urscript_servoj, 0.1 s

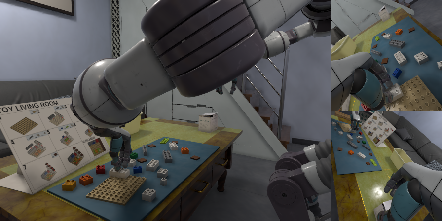R joints 80 97 -68 119 105 -34 -36, 543 -458 276, 0 0 -100, 70 71 0, 50, tips 22 23 153, 30 93 155, 6 93 154. L joints 59 60 -45 92 97 -54 -67, 636 359 60, 1 -2 -100, -29 96 -2, 8, tips 22 -44 152, 33 -73 154, 9 -72 154. Torso joints 289. Camera 105 865 369, 55 -82 -16, -83 -56 1
servoj([1.4027, 1.6881, -1.1852, 2.0700, 1.8412, -0.5977, -0.6292]) # right
rq_move(148) # right
set_thumb([0.022, 0.023, 0.153]) # right
set_index([0.030, 0.093, 0.155]) # right
set_middle([0.006, 0.093, 0.154]) # right
servoj([1.0249, 1.0505, -0.7803, 1.5970, 1.7002, -0.9342, -1.1705]) # left
rq_move(237) # left
set_thumb([0.022, -0.044, 0.152]) # left
set_index([0.033, -0.073, 0.154]) # left
set_middle([0.009, -0.072, 0.154]) # left
set_torso([0.289])

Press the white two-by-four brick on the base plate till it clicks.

servoj([1.4028, 1.6869, -1.1846, 2.0695, 1.8394, -0.5987, -0.6273]) # right
rq_move(149) # right
servoj([1.0224, 1.0432, -0.7811, 1.5853, 1.6999, -0.9328, -1.1798]) # left
rq_move(227) # left
set_thumb([0.022, -0.041, 0.153]) # left
set_index([0.033, -0.075, 0.154]) # left
set_middle([0.009, -0.074, 0.154]) # left
